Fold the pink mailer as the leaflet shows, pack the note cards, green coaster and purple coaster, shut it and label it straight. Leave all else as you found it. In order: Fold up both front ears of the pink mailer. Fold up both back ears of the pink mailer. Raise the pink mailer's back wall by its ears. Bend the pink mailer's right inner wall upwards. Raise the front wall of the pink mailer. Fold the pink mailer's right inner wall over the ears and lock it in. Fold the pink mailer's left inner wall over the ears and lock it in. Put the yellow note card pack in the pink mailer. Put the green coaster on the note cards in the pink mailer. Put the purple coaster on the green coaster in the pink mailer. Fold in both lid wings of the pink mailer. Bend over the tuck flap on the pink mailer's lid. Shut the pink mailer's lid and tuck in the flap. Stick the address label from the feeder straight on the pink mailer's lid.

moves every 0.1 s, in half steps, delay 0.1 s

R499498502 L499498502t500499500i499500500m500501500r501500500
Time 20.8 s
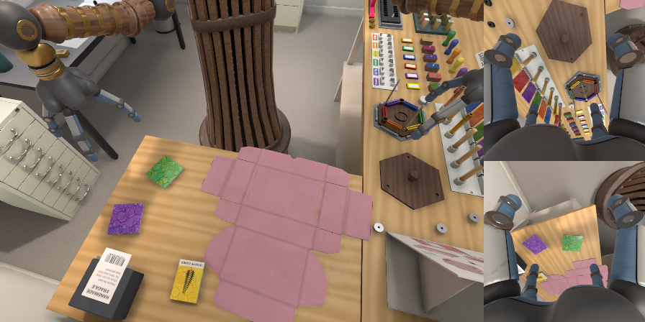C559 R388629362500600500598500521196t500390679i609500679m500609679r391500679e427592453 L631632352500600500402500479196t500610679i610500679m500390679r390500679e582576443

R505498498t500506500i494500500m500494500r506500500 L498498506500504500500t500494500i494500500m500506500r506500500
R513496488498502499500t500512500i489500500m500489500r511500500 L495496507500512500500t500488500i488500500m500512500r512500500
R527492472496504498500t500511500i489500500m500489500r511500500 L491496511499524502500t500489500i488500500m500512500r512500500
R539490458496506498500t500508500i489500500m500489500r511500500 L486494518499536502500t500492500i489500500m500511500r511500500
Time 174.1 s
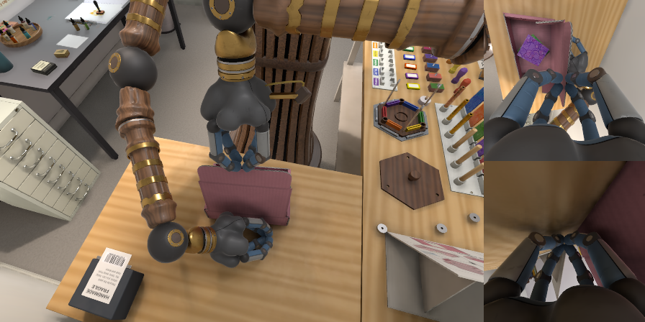C559 R505674294574564520550428548004t500488678i513499677m500511678r488500678e427595376 L492608312499597476568483429019t500518675i521499677m501480677r483501675e595539318

L499520461535500499500t500528504i520501501m499479502r471499504e501524503
L502524475522500500500t500535505i519501501m499481501r477499502e499518502
L505520489511500500500t500527505r488500501
Lt500504500
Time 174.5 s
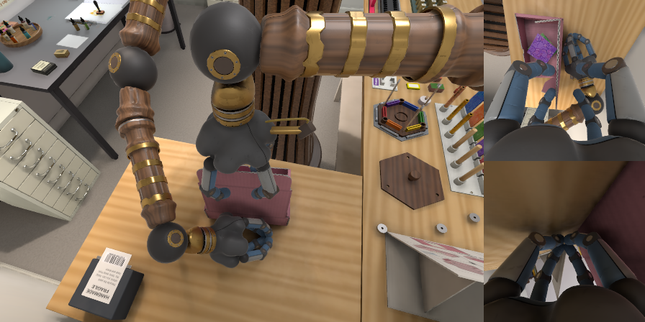C559 R505675293574564520550428548004t500488678i513499677m500511678r488500678e427595376 L492612306500600495568496427076t500552679i543500679m500457679r455500679e596542318

L500496504t500494500i503500500
hold
Lt500497500
hold
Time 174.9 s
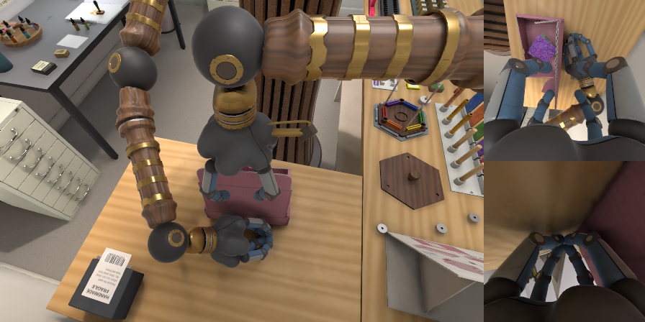C559 R505674294574564520550428548004t500488678i513499677m500511678r488500678e427595376 L492612306500600495568496427073t500547679i546500679m500454679r454500679e596542318

L501500503497500501500t500495500i495500500m500505500r506500500
R498498504 L501502507496502500500t500490500i489500500m500511500r512500500
R494496504500504500500 L502502512491504501500t500489500i488500500m500512500r513500500
R491496505500508500500 L501504518485508500500t500488500i488500500m500512500r513500499
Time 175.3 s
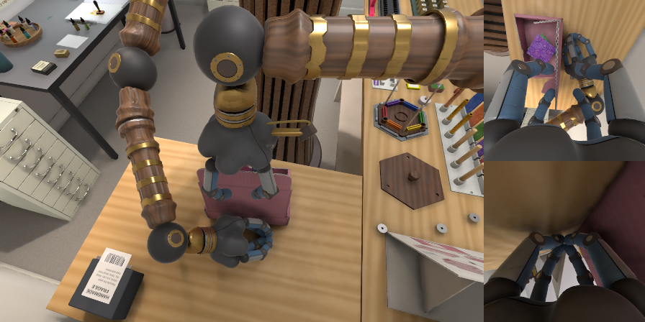C559 R504674293574564519550428548004t500488678i513499677m500511678r488500678e426595376 L492612307499600491567494426055t500537679i537500679m500463679r464500679e596542318

R490498504498508499500 L502506520482508501500t500489500i488500500m500512500r513500499
R489498506498508499500 L501508520482508501500t500488500i488500500m500512500r513500500
R490498504500508500500 L502508516485508500500t500488500i487500500m500513500r512500500
R492500503502506501500 L501504513489506500500t500497499i495500498m500506498r505500498
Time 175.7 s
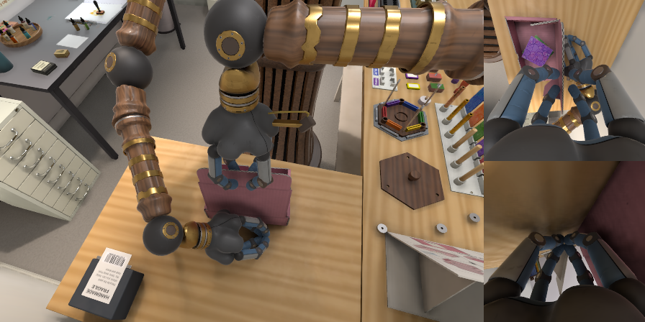C559 R502674294576564514553428545004t500488678i512499677m500511678r488500678e421597380 L492614310498598479562485423026t500522679i523500680m500477680r479500679e598542318

L501502509493502501500t500487493i479500489m500521489r520500489
Lt500496500i496500500m500504500r503500500
L501498503500500500500t500492496i489500494m500511494r511500494
Lt500484490i475500483m500524483r525499482
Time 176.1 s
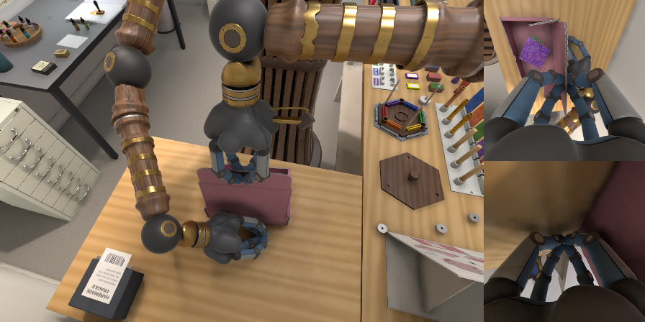C559 R501674294576564513554428544004t500488678i512499677m500511678r488500678e421598381 L492614311497597476562483423008t500515677i513500676m500487676r486501676e598542318

Lt500476481i464500469m500536469r536499469
Lt500480486i469501475m499531475r531498475
Lt500483488i471501477m499529477r528498478
L501496503497500501500t500484489i472501479m499528479r527498480
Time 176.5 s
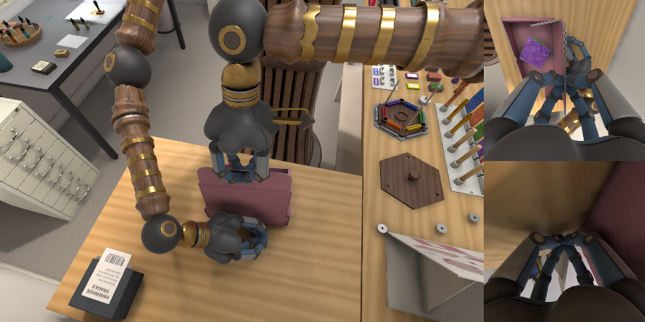C559 R502674294576564514554428544004t500488678i512499677m500511678r488500678e421598381 L492615311497597476562483423004t500512674i511499675m501489674r489501674e598542318

L501496503496500500500t500485489i473501479m499527479r526498480
L500498504496500500500t500485490i474501480m499526480r526498481
L498498504494500500500r525498481
L500498504488500502500t500486490
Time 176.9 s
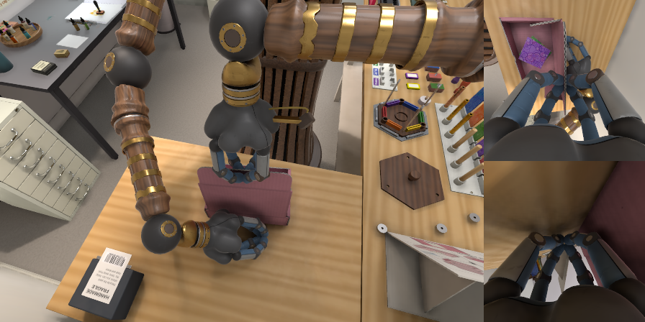C559 R501674294575564514554428544004t500488678i512499677m500511678r488500678e421598381 L492615311497596474562481423004t500512674i512499675m501489674r489501674e597542318

L501498507481500503500m498525481r525497482
L502500512473500502500i474502481
L502504516464500503500e484490496
L502506520459500505500
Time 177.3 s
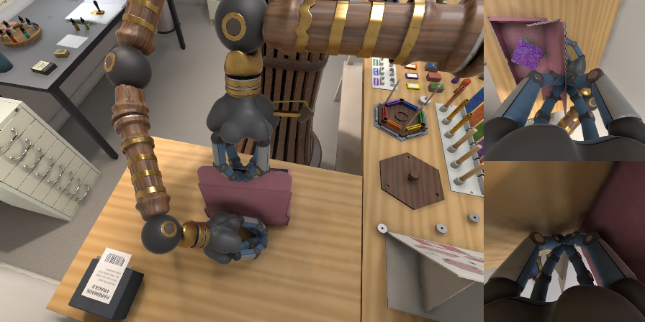C559 R502674294576564514553428544004t500487678i512499677m500511678r488500678e421597381 L492615312495590457562469428004t500513675i512499675m501489674r489502674e596540318

L504510523457500506500
L504514523457500506500
L504518523459500505500
L502518520466500504500t500485490i475502481r525495482
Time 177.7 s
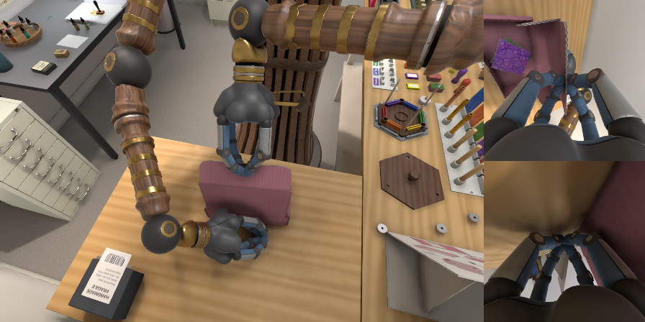C559 R502674294576564514553428544004t500487678i512499677m500511678r488500678e421597381 L493617316491573432564452440004t500513675i511499675m501489674r489502674e588542317

L502516516475500503500
L503512510485500500500m499524482
hold
hold
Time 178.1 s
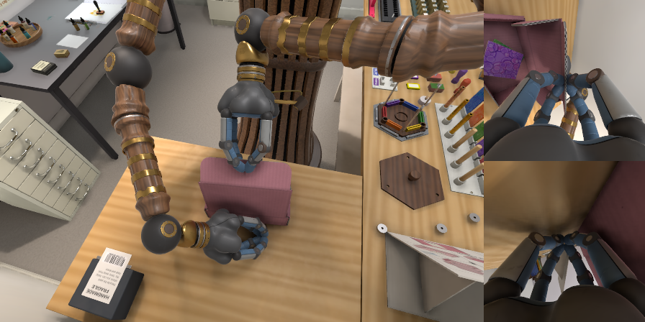C559 R501674294576564514553428544004t500487678i512499677m500511678r488500678e421597380 L493618318490564424564446446004t500513674i511499674m501489674r489502674e583545317

hold
L502512501496500500500t500490494i480503486m499519487r519494487
L501520503490498503500t500492495i484503489m499515490r516494490
L501534503484498502500t500494497i487500492m499512492r513494492
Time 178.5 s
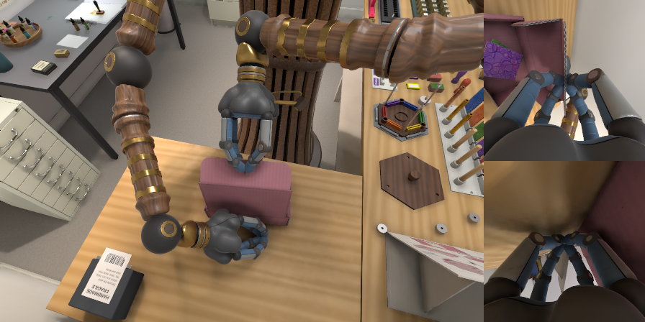C559 R502674294576564514553428544004t500487678i512499677m500511678r488500678e421597380 L493619319490561421565445448004t500513674i511500674m501489674r489501674e582546317

L501546503478500500500t500496497i489500493m499510493r511494493e461530506
L501550498480500501500t500496498i490500494m499509494r509493494e463528506
L500548494485500500500t500497499i491501494m499509495r509492495
L502538494492500499500i491501494r509497495
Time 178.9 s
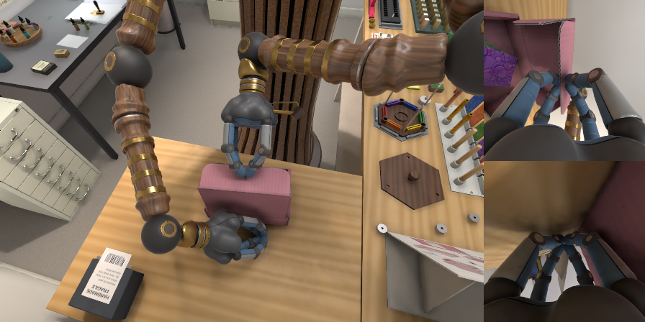C559 R502674294576564514553428544004t500487678i512499677m500511678r488500678e422597380 L493627318489548413566438458008t500514675i515498676m504486676r488503674e574552319

L502530496498500499500m496510494r508497496
Lt500497499i489503493
L503518499505500498500m495511493
hold
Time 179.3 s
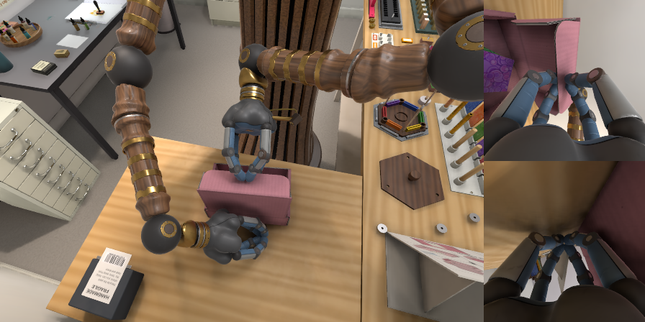C559 R502674294576564514553428544004t500487678i512499677m500511678r488500678e422597380 L493628317489543411567436461010t500514675i516497677m505485677r488504674e572554319

Lt500497499m495510493r507496497
Lt500498499i489503494m496510494
L504510502512500498500t500506501i498503497m496500497r497496500
L505506504516500498500t500520504i516503501m496483501r480496504
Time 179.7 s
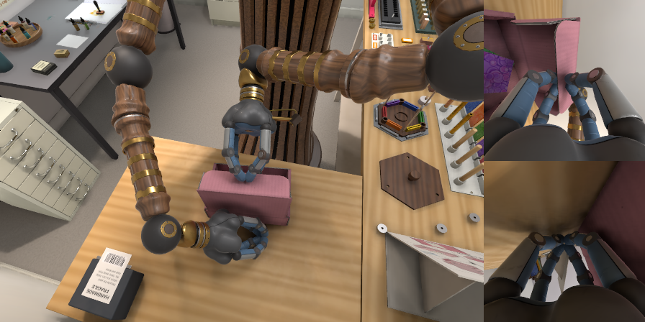C559 R502674294576564514553428544004t500487678i512499677m500511678r488500678e422597380 L493628317489544411566437460011t500515674i517497677m505485677r487504674e572553319

L504496506519498497500t500523504i527503501m496471502r468496505
L503480510522498498500t500524503i527502502m497472503r468496505
L502470516528498496500m499483501r476495502
L504462523529498497500r492498500
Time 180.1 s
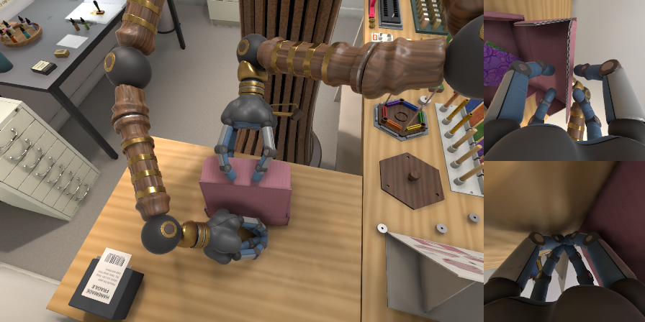C559 R501674294575564514553428544004t500487678i512499677m500511678r488500678e421597381 L493626319491558419566442452069t500544679i544500678m500456679r454500679e578551318

L505460535531500498500m500498500r500499500e536474495
L508464544532500496500r503501500e528476496
L506480554528500496500e504468495
L505502556520500498500e493476495
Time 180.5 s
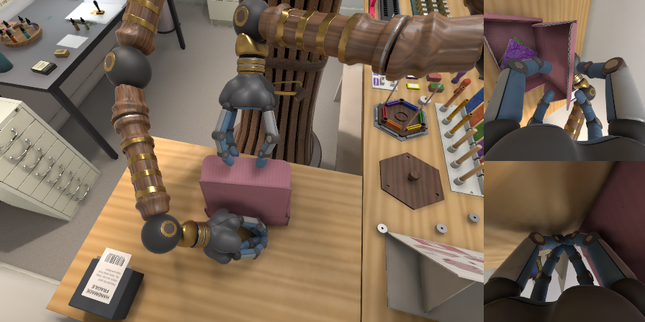C559 R502674294576564514553428544004t500487678i512499677m500511678r488500678e421598381 L495619329493575434564453440073t500546679i546500679m500454679r453500679e582545317

L504534543516500498500r501500500e496504500
L504564528514500497500
L500582504512500498500
L500592483509500499500
